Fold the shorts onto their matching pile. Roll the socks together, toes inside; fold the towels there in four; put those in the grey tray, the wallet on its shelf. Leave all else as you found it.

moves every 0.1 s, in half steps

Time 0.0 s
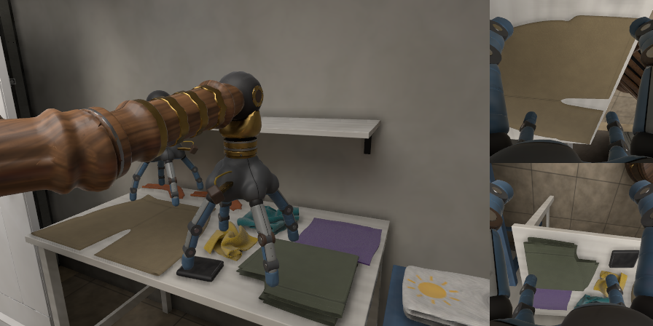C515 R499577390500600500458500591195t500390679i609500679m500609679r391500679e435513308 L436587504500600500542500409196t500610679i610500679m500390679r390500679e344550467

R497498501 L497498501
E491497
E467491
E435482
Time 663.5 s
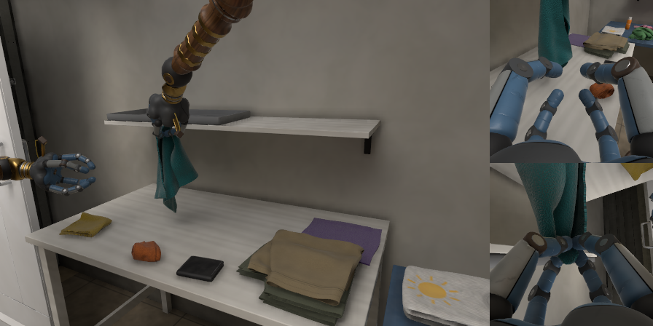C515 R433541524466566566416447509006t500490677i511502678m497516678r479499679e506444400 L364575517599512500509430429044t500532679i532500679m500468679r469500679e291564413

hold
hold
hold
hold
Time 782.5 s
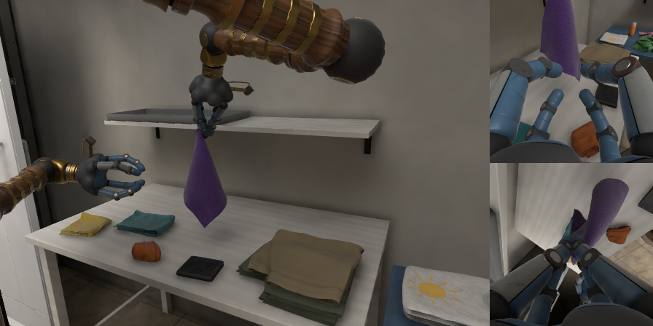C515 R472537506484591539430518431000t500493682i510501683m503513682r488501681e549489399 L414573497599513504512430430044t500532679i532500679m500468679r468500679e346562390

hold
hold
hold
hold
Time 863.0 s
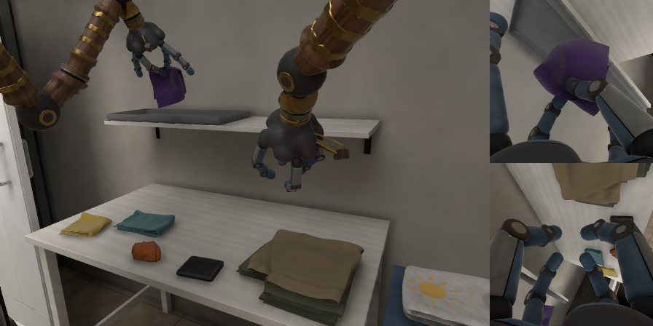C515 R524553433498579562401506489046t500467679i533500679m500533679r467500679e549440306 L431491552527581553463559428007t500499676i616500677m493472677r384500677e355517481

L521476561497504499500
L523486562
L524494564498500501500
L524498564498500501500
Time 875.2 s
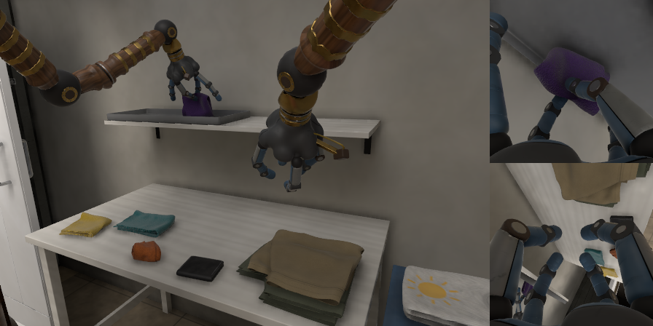C515 R524553433498579562401506489046t500467679i533500679m500533679r467500679e549440305 L450517594524585546460552425008t500500676i616500677m493473677r384500677e365502496

L504506512501500497500
L503510510
L499514507
L496514502496500502500
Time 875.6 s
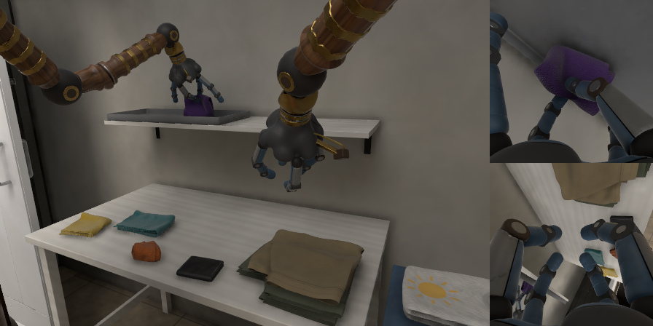C515 R524553433498579562401506489046t500467679i533500679m500533679r467500679e549440305 L451520597525585546460552425008t500500676i616500677m493473677r384500677e366501496

L496514497495500503500
L495514496493500504500
L495516494491500505500
L495516494491502505500
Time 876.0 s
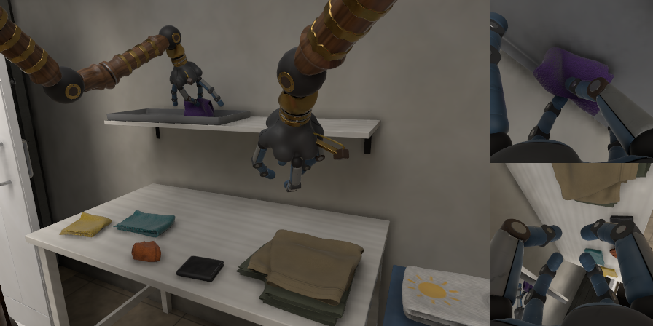C515 R524553433498579562401506489046t500467679i533500679m500533679r467500679e549440305 L451523596523588542459548422008t500500676i616500677m493473677r384500677e367499497

L494516492491502505500
L494512492491500505500
L494510492489500506500
L495508494491500505500
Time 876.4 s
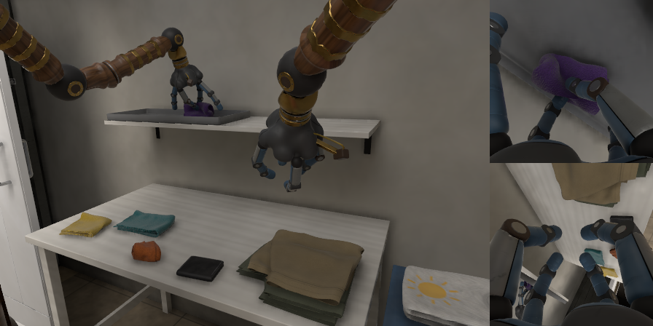C515 R524553433498579562401506489046t500467679i533500679m500533679r467500679e549440305 L450527595520591536457541419008t500500676i616500677m493473676r384500677e369497498

L493508495491500505500
L494506497493500504500
L495504498
L496500497498500501500
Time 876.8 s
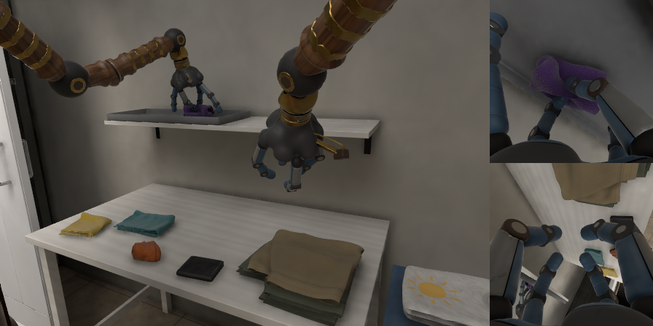C515 R524553433498579562401506489046t500467679i533500679m500533679r467500679e549440305 L450529594517594530456535417008t500501677i616500677m493474676r384500677e370496499

hold
hold
hold
L495498498498500501500t500494495i503500499m507513494r497500498
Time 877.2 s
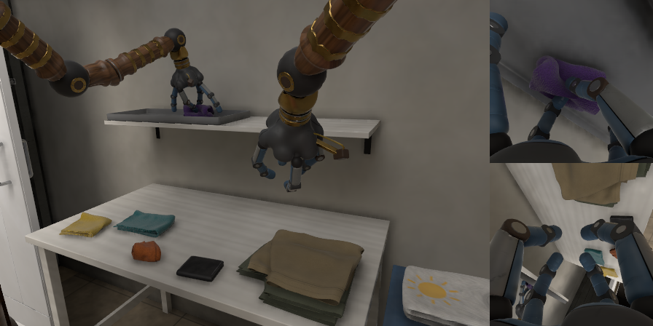C515 R524553433498579562401506489046t500467679i533500679m500533679r467500679e549440305 L449529594516594530456534417008t500501677i616500677m493474676r384500677e370495500

L495498498495500503500t500511500i514500492m507504498r485500492
L495498496495500503500t500527503i524500485m507493502r476500485
L495496496496500505500t500530502i521500486m505488503r479500486
L495494494496500505500t500527500i515500490m502486503r485500489
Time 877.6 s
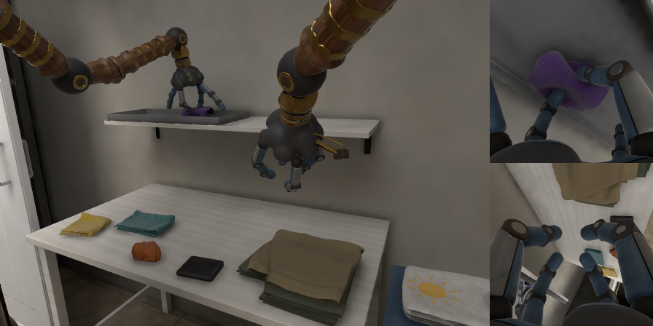C515 R524553433498579562401506489046t500467679i533500679m500533679r467500679e549440305 L449529593514596526455529416043t500529679i639500663m500467678r362500663e371493501

L495492494495500503500t500514500i509500493m501492502r491500493
L495492494495500503500t500505500
L492488493495500503500i502500498m500499500r497500497
L491486491i504500496m500501500
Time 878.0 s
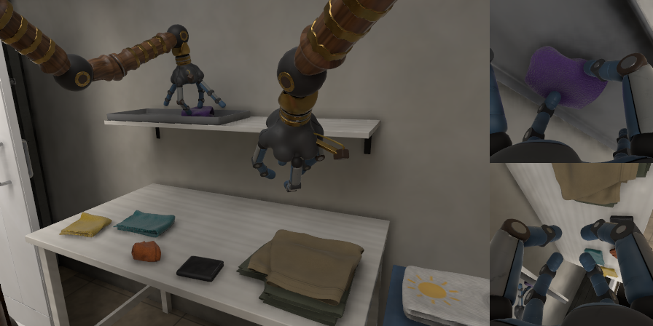C515 R524553433498579562401506489046t500467679i533500679m500533679r467500679e548440305 L448527592512597523455525415057t500538679i643500660m500462679r355500658e373491502

L494484492r499500499
L494482492i504500496
L494482492502500499500
L495484494504500498500
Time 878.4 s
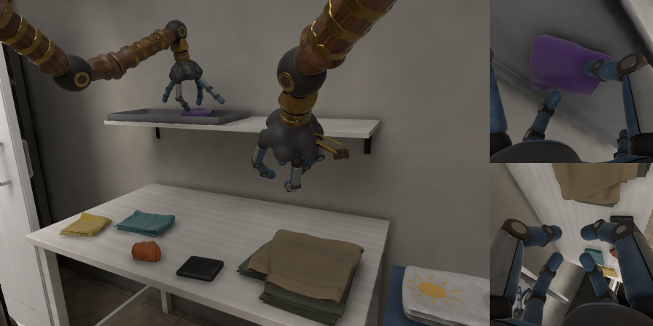C515 R524553433498579562401506489046t500467679i533500679m500533679r467500679e548440305 L448524590512597523455526415056t500538679i643500660m500463679r354500657e372491502

L495484494
L492480493504500498500e491498505
L490476489505500497500
L485470483504500495500
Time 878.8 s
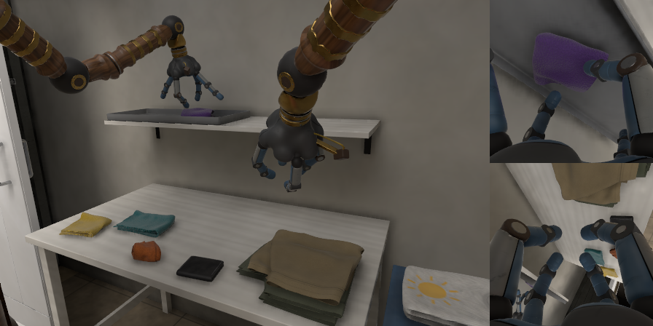C515 R524553433498579562401506489046t500467679i533500679m500533679r467500679e549440305 L446519589514595527455530416056t500538679i643500660m500463679r354500657e369493502

L482462478506500495500
L480460474511500494500
L478466471511500494500
L477470469509500495500
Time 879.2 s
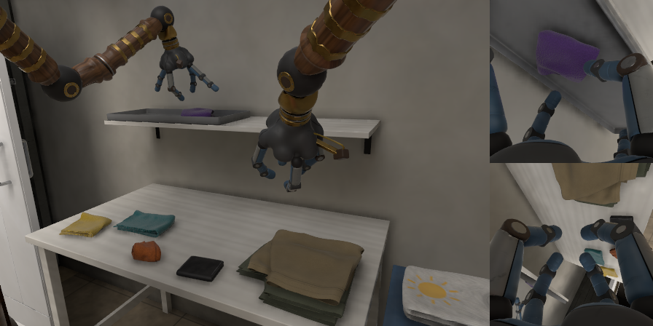C515 R524553433498579562401506489046t500467679i533500679m500533679r467500679e549440305 L443511583518592534457538418056t500538679i643500660m500463679r354500657e365498499

L475474466509500495500
L472480463509500495500
L471484461509500495500
L471486461509500495500
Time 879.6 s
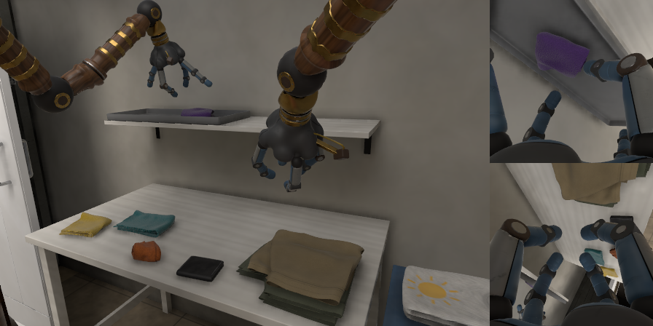C515 R524553433498579562401506489046t500467679i533500679m500533679r467500679e549440305 L437506575522589541458546422056t500538679i643500660m500463679r354500657e360506493

L469488462507500496500
L470490459507500496500
L471492461507500496500
L473496465505500497500
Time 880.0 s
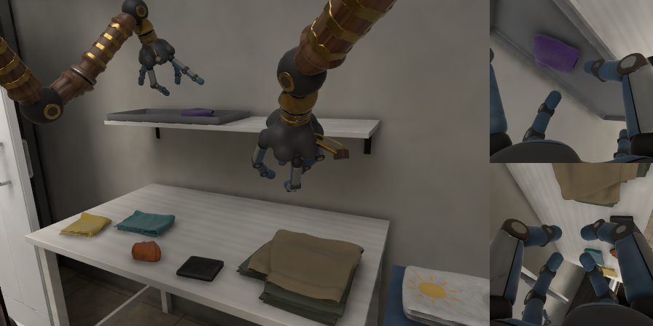C515 R524553433498579562401506489046t500467679i533500679m500533679r467500679e549440306 L431504567524585546460552425056t500538679i643500660m500463679r354500657e355513485

L477498469504500498500
L481498476504500498500
L486498482
hold
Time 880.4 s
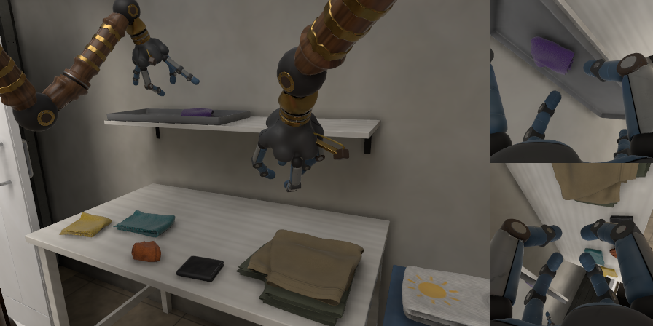C515 R524553433498579562401506489046t500467679i533500679m500533679r467500679e549440306 L429504562525584548460554426056t500538679i643500660m500463679r354500657e353517481

L496500497
hold
hold
L502500504498496501500t500498500i503500497m500503500
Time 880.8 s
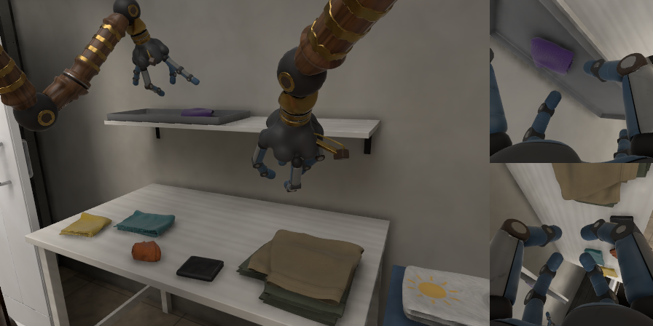C515 R524553433498579562401506489046t500467679i533500679m500533679r467500679e549440306 L429504562525584548461554426056t500538679i643500660m500463679r354500657e353517481

L509500509496492502500t500496500m500505500e507484519
L515502517494490501500m500506500
L520504521492488502500t500496501m500505500
L523508522490488503500t500496501
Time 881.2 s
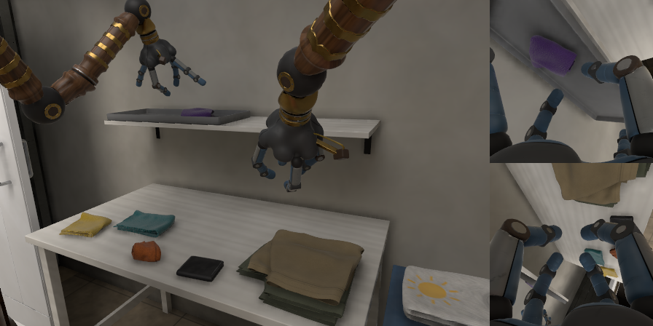C515 R524553433498579562401506489046t500467679i533500679m500533679r467500679e549440306 L432505566520587545465550420046t500534679i642500661m500468679r354500657e357513485

L523508522490486503500t500499500m500503499
L522510520490486503500t500494497i502500498m500509496r502500502
L519512519492488502500t500498500i505500496m500501500r499500500
L519512519492488502500m500498501
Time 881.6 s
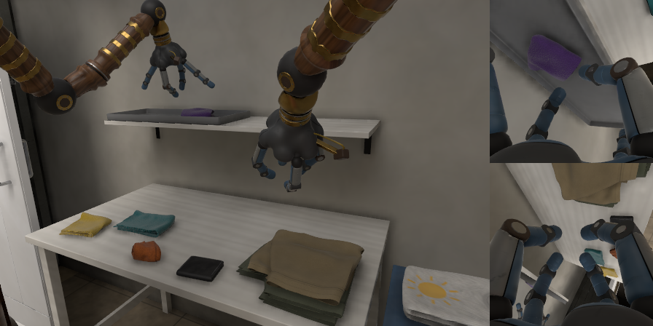C515 R524553433498579562401506489046t500467679i533500679m500533679r467500679e549440305 L438508571513591540474542413036t500529678i643500661m500473678r354500657e363507490

L518514518492486502500t500501501r499500500
L519514519492486502500
L519516519490488503500
L519514519490488503500
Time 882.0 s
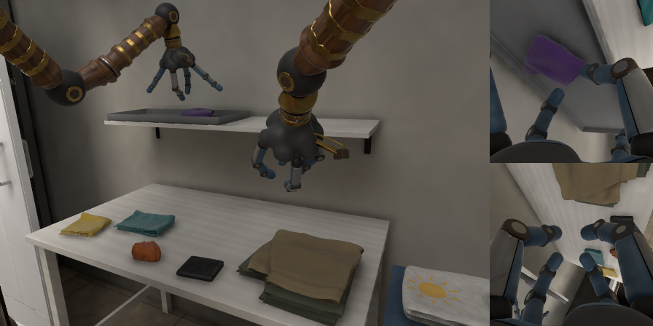C515 R524553433498579562401506489046t500467679i533500679m500533679r467500679e549440305 L443512575507594533482534408040t500529679i645500659m500470679r355500659e369502494

L519516519489488501500
L517520520489490501500
L517522520488492502500
L515524519487490500500
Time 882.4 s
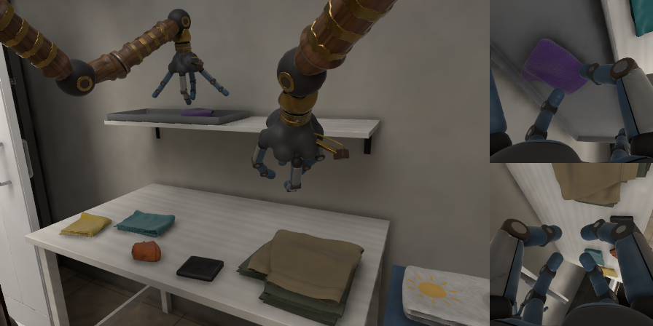C515 R524553433498579562401506489046t500467679i533500679m500533679r467500679e549440305 L448517580503597524489524404040t500529679i645500659m500470679r355500659e376495498

L515526517488490499500
L508530511489492501500
L503532505491494500500
L498532501495496498500
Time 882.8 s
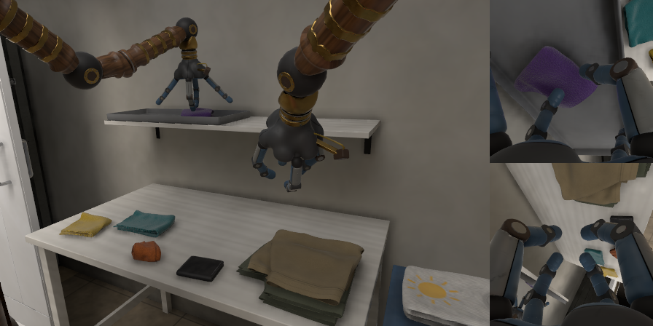C515 R524553433498579562401506489046t500467679i533500679m500533679r467500679e548440305 L450525582501599516495516401040t500529679i645500659m500470679r355500659e381490500

L496528500497498499500
L496520500
L497514499
hold
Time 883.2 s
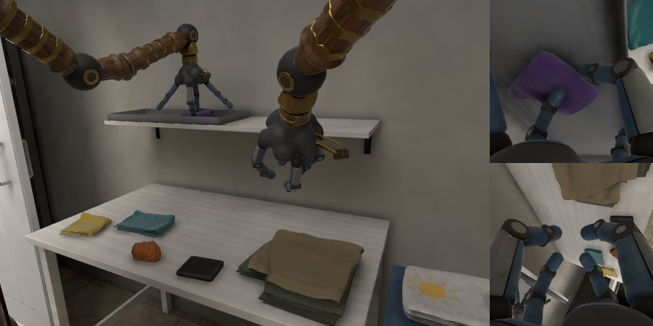C515 R524553433498579562401506489046t500467679i533500679m500533679r467500679e548440305 L450529582501599515496515401040t500529679i645500659m500470679r355500659e381491499

L496502497
hold
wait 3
L497500499
L497502499m499500500
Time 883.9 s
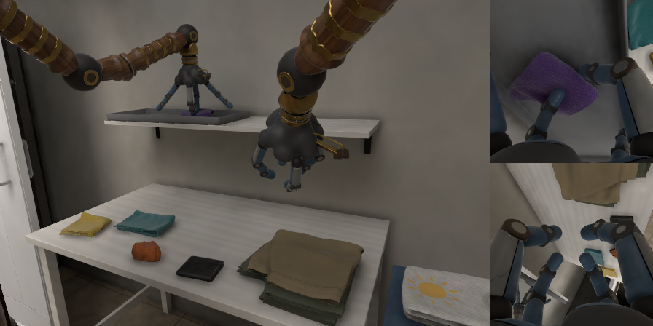C515 R524553433498579562401506489046t500467679i533500679m500533679r467500679e549440305 L450530582501599515496515401040t500529679i645500659m500470679r355500659e381491499

L497502499
L495502498
L495502498
hold
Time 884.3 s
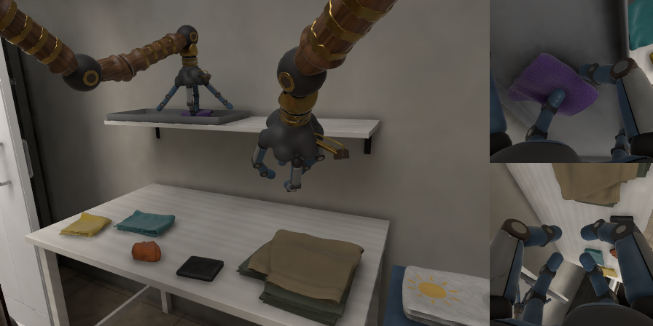C515 R524553433498579562401506489046t500467679i533500679m500533679r467500679e549440305 L450530583501599516496516401040t500529679i645500659m499470679r355500659e381491499

L497502499
L497502499m501500500
L497502499
hold
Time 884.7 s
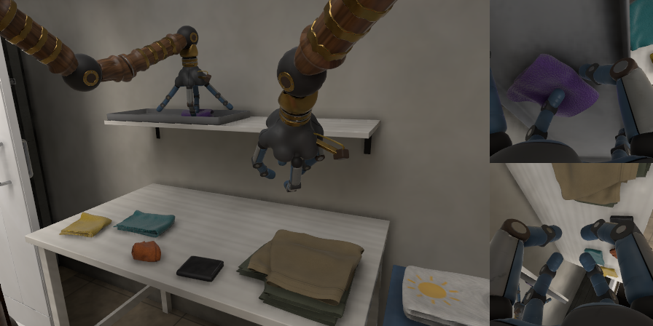C515 R524553433498579562401506489046t500467679i533500679m500533679r467500679e549440305 L450531583501599515496516401040t500529679i645500659m500470679r355500659e381491499

L496502497
hold
L496500500
hold
hold
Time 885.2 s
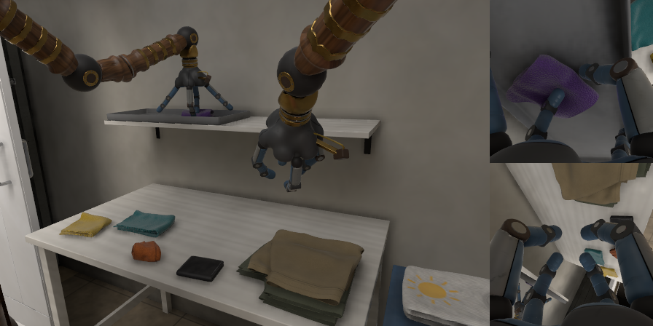C515 R524553433498579562401506489046t500467679i533500679m500533679r467500679e549440305 L450531583501599515496515401040t500529679i645500659m500470679r355500659e381491499

hold
L496500497
L497502499
L497504499
L497504499
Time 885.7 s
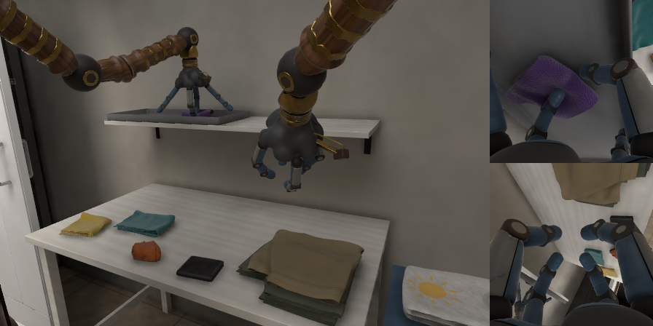C515 R524553433498579562401506489046t500467679i533500679m500533679r467500679e549440305 L450532583501599516496516401040t500529679i645500659m500470679r355500659e381491498

L497504499
L497504499m501500501
hold
Lm501499501
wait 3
L495504498
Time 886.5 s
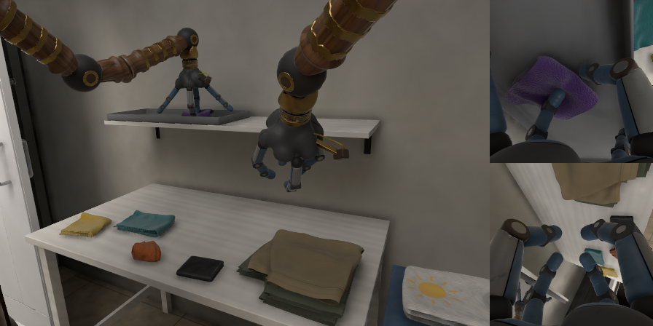C515 R524553433498579562401506489046t500467679i533500679m500533679r467500679e549440305 L450532583501599516496516401039t500529679i645500659m500471679r355500659e381492498

hold
hold
L497504499m501498501
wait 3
L497504499t500496500i501500499m500503500
L497504499502502499500t500495500m500505500
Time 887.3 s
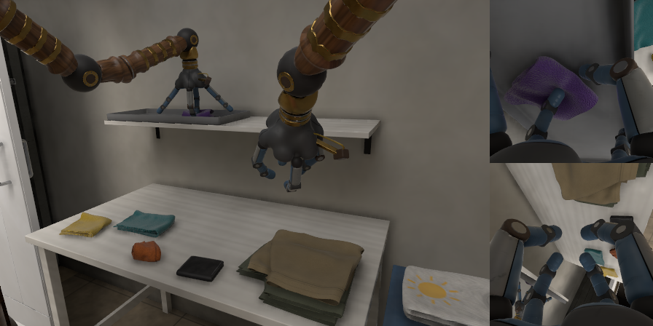C515 R524553433498579562401506489046t500467679i533500679m500533679r467500679e549440305 L450533583501599516496516401038t500529679i645500659m500471679r355500659e381492498

L496504502506502499500t500495500
L496504502506500499500t500495500m500505500
L496504500504500500500t500495500m500499500
L496504500504500500500t500495500
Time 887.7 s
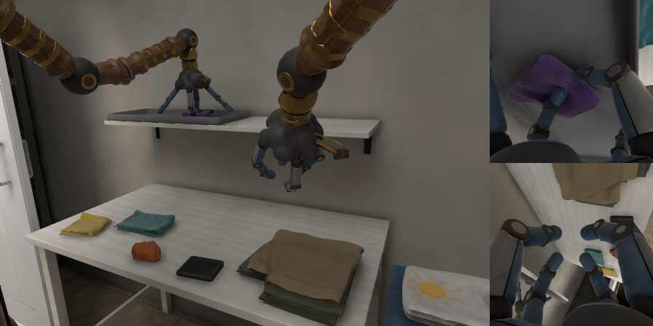C515 R524553433498579562401506489046t500467679i533500679m500533679r467500679e549440305 L450533584501598521495521402027t500522679i644500659m500476678r355500659e380494497

L496504502504500500500t500495500
L496504502506500499500t500495500
L497504504509500500500t500495500
L496504505511500499500t500495500
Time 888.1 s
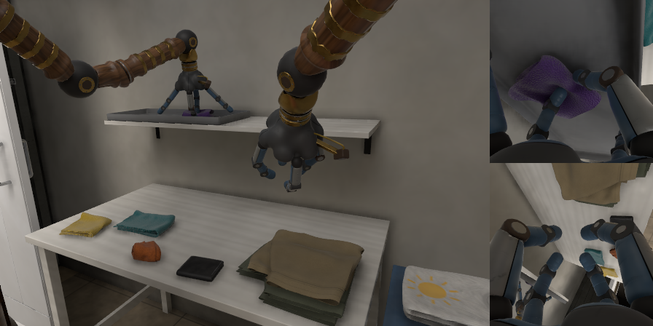C515 R524553433498579562401506489046t500467679i533500679m500533679r467500679e549440305 L450533584501597525495525403022t500517679i644500659m500476677r355500659e379496496

L495504503511500499500t500494500
L496504500511500499500t500494500
L498504501511500499500t500494499
Lt500494499m500498501
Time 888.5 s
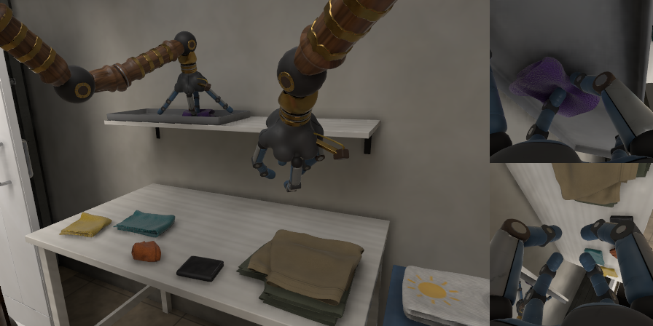C515 R524553433498579562401506489046t500467679i533500679m500533679r467500679e549440305 L450534585502594534495534406016t500509680i644500659m500474678r355500659e377500493

Lt500494500
L496504502t500494501
Lt500494499m501504499r499500499
Lt500491493i498500501m501514494r502500502
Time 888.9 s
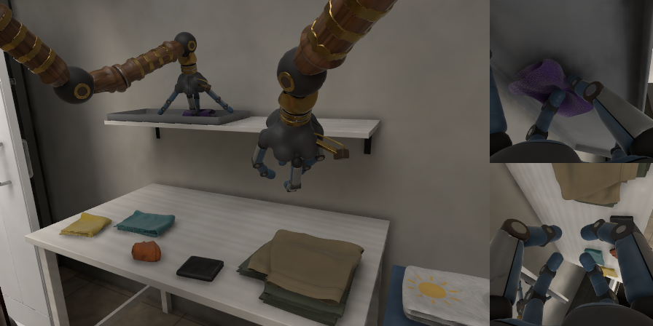C515 R524553433498579562401506489046t500467679i533500679m500533679r467500679e549440306 L451534586502594535495535406013t500504681i644500659m499472679r355500659e376500493

L496506500t500487489i494500505m501522490r506500505
Lt500487490i492500507m500522489r509500507
L496504500t500490493i493500505r509500507
L497504499500500500500i495500504r506500504
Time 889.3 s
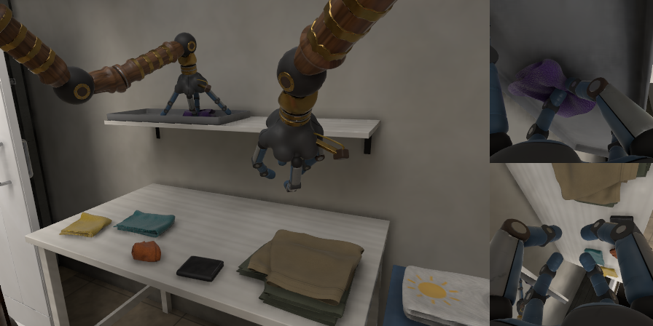C515 R524553433498579562401506489046t500467679i533500679m500533679r467500679e549440306 L450534586502594535496535406004t500500676i634500667m501477677r367500668e376500493

Li495500503m499518491r503500502
Li494500504
L496504500
Li495500503r498500498
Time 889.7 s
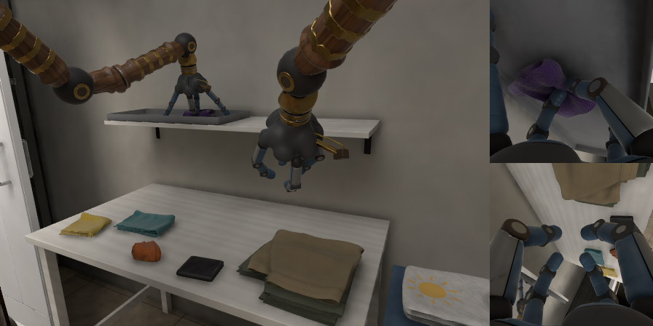C515 R524553433498579562401506489046t500467679i533500679m500533679r467500679e549440306 L450534586502594535496535407004t500500676i628500672m501477677r373500672e376500493

hold
L497498499500500500500
L496494500i498500501
L496488502500502500500i498500501
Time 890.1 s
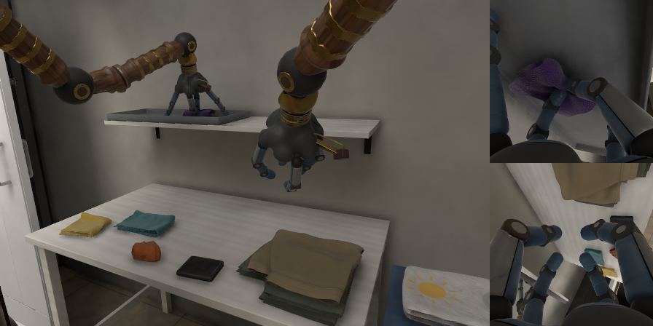C515 R524553433498579562401506489046t500467679i533500679m500533679r467500679e549440306 L450534586502593536496536407004t500500676i624500674m501477677r377500675e376500493

L496478505500504500500i498500501
L496470505i498500501r494500496
L496466505502502499500i498500501
L498464505502504499500i498500501
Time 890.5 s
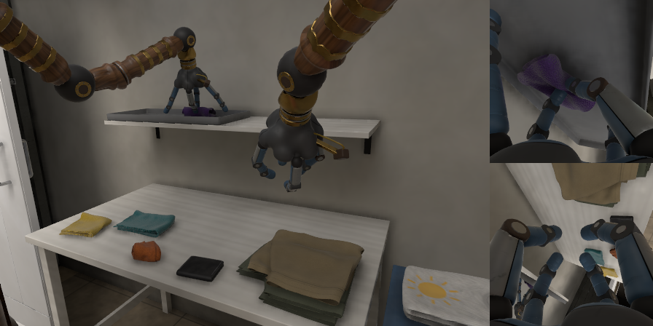C515 R524553433498579562401506489046t500467679i533500679m500533679r467500679e549440305 L450529587502593536494536407004t500500676i622500675m501477677r377500675e376499494

L497464506503506501500i498500501
L497466508504506500500
L497468508506508499500i498500501
L497468508508512498500
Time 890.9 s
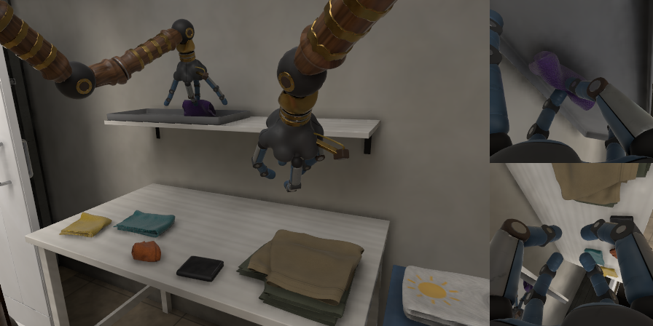C515 R524553433498579562401506489046t500467679i533500679m500533679r467500679e549440305 L451522589504592538490539408004t500500676i620500675m500477677r376500674e376497496

L497468508510512497500
L498468510510512497500
L498470510508514498500
L499470512508514498500
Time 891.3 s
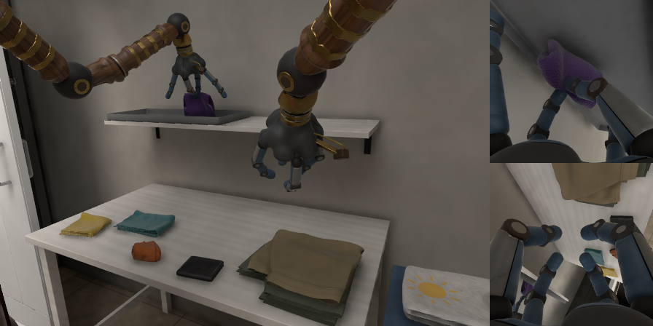C515 R524553433498579562401506489046t500467679i533500679m500533679r467500679e549440305 L451514592510589544480545413004t500500676i619500676m500477677r376500674e374497497

L500470513510512497500
L500470513510512497500
L500470513507512496500
L500470513507510496500
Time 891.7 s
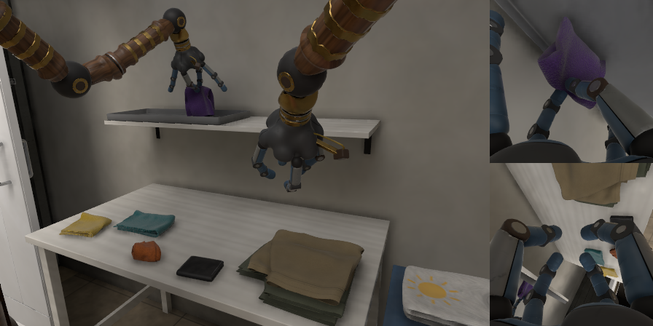C515 R524553433498579562401506489046t500467679i533500679m500533679r467500679e549440305 L452508595516586549473551418004t500500676i619500676m500477677r376500674e372496499

L499470516507510496500
L499472516507510496500
L500472518507510496500
L502474517505510497500
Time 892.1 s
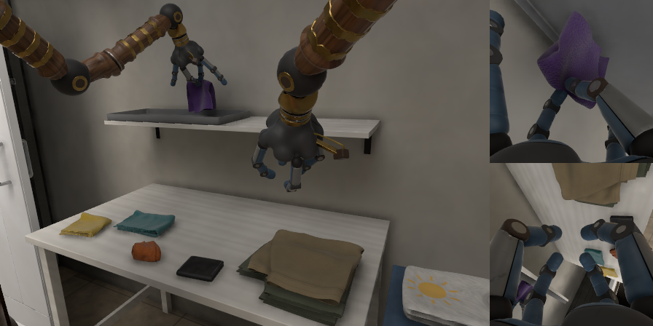C515 R524553433498579562401506489046t500467679i533500679m500533679r467500679e549440305 L453502599522583552468556424004t500500676i619500676m499477677r376500674e371494500

L503474519505508497500e497480515
L503474519507508496500
L502476517507508496500
L500482513505506497500
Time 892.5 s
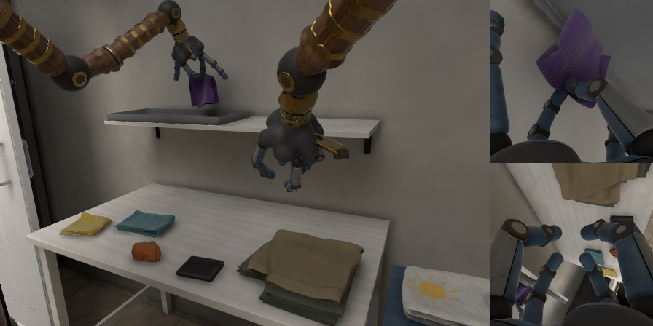C515 R524553433498579562401506489046t500467679i533500679m500533679r467500679e548440305 L455497604527580553464560428004t500500676i619500676m499477677r376500674e370491503

L500486509504506498500
L498490505
hold
hold
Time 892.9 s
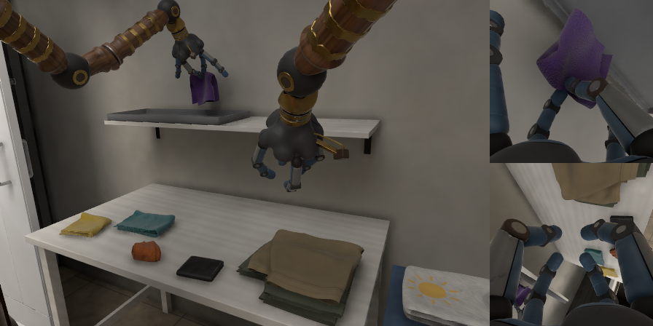C515 R524553433498579562401506489046t500467679i533500679m500533679r467500679e548440305 L456495606528579554463561430004t500500676i619500676m499477677r376500674e370490504

L497498499
hold
hold
hold
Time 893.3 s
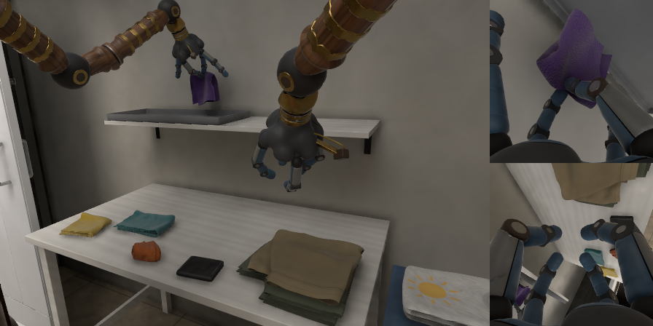C515 R524553433498579562401506489046t500467679i533500679m500533679r467500679e548440305 L456495606529579554463561430004t500500676i619500676m499477677r376500674e370489504

hold
hold
hold
hold
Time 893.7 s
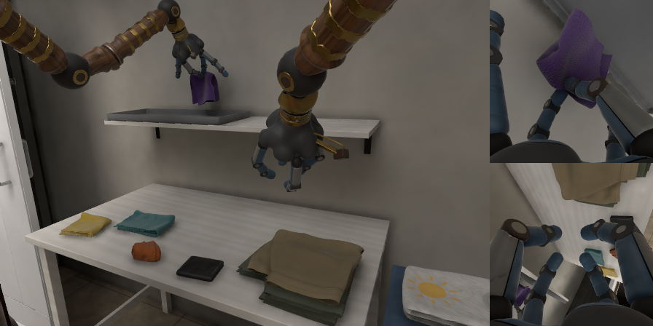C515 R524553433498579562401506489046t500467679i533500679m500533679r467500679e548440305 L456495606529579554463561430004t500500676i619500676m499477677r376500674e370489504

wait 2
L495502503
L495508507
L494514510
L494518510502500499500
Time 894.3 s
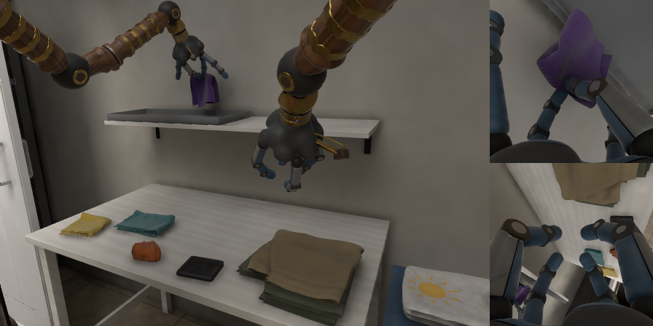C515 R524553433498579562401506489046t500467679i533500679m500533679r467500679e548440305 L456497607529579554463561430004t500500676i619500676m499477677r376500674e370490504

L493522508
L493524504
L491520496
L489518488
